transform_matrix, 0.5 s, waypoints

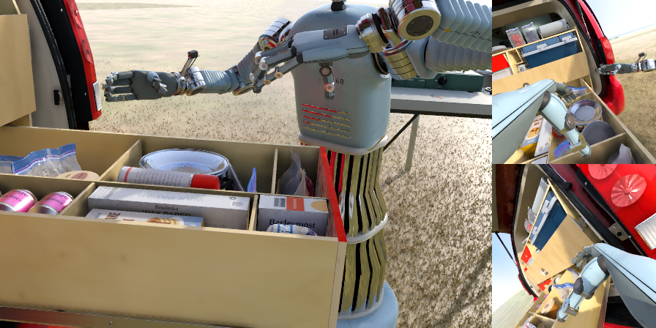R 492 -338 253, 63 77 -10, 78 -62 11, 108, tips 16 23 126, 25 155 127, 7 155 127, -11 156 122, -28 156 103. L 503 142 331, -26 -30 -92, -57 82 -11, 108, tips 16 -23 126, 25 -155 127, 6 -156 127, -11 -156 123, -28 -156 103. Camera 1265 643 491, -74 -59 -33, -64 77 5
right matrix: -0.021 0.780 0.626 0.492 0.150 -0.616 0.773 -0.338 0.989 0.110 -0.104 0.253; gripper: 0.108; thumb: 0.016 0.023 0.126; index: 0.025 0.155 0.127; middle: 0.007 0.155 0.127; ring: -0.011 0.156 0.122; little: -0.028 0.156 0.103
left matrix: -0.783 -0.566 -0.257 0.503 -0.492 0.818 -0.299 0.142 0.379 -0.107 -0.919 0.331; gripper: 0.108; thumb: 0.016 -0.023 0.126; index: 0.025 -0.155 0.127; middle: 0.006 -0.156 0.127; ring: -0.011 -0.156 0.123; little: -0.028 -0.156 0.103

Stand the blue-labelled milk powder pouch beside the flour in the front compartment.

done
